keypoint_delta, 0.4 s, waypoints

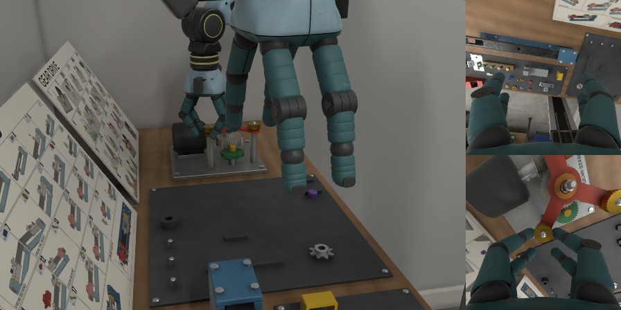R -62 330 922, 0 100 0, 96 0 -27, 25, tips 18 -20 131, 19 21 131, -19 20 131, -19 -20 131. L 36 130 338, 0 100 0, -31 0 95, 112, tips 19 66 131, 19 -66 131, -19 -66 131, -19 66 131. Base. Camera 1286, -1 39 92, 100 2 0

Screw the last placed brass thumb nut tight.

R494501503524500501478499498t500514495i500481493m500481493r500520493 L500500500 B500500500
